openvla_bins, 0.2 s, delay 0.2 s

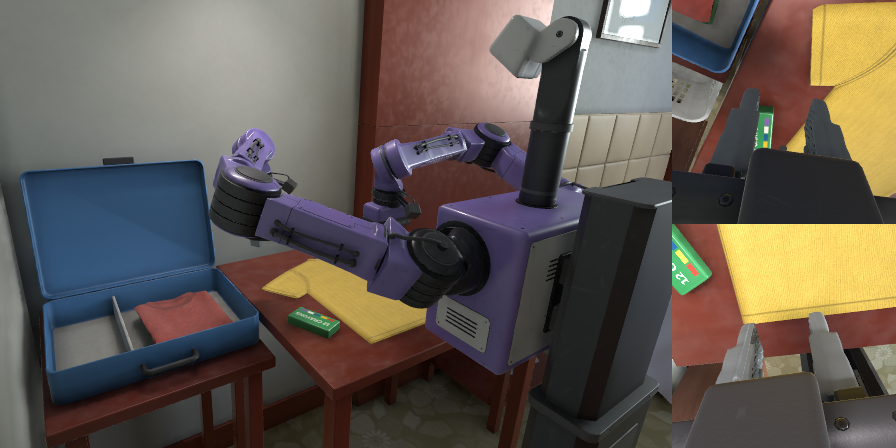R 102 71 945, -5 94 34, 80 -17 58, 38. L -171 34 1018, 5 95 31, 61 -28 75, 38. Base. Camera 587, 4 -95 -32

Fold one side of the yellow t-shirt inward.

125 148 124 127 130 128 104 133 136 143 129 145 138 102 128 128 128
